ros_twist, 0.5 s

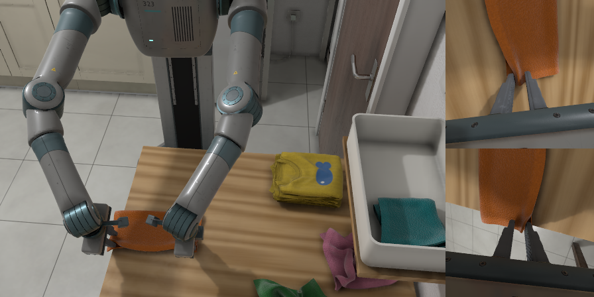R 688 -152 28, -36 3 -93, 93 -6 -36, 22. L 693 83 27, -36 2 -93, -93 6 36, 23. Base. Camera 1388 198 1184, -68 -2 -74, -2 100 -1

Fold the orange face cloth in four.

right_twist: {linear: {x: 0.030, y: -0.008, z: 0.049}, angular: {x: -0.02, y: -0.24, z: 0.00}}
right_gripper: {position: 0.029}
left_twist: {linear: {x: 0.031, y: 0.001, z: 0.045}, angular: {x: -0.02, y: -0.25, z: 0.00}}
left_gripper: {position: 0.030}
cmd_vel: {linear: {x: 0.000, y: 0.000}, angular: {z: 0.000}}
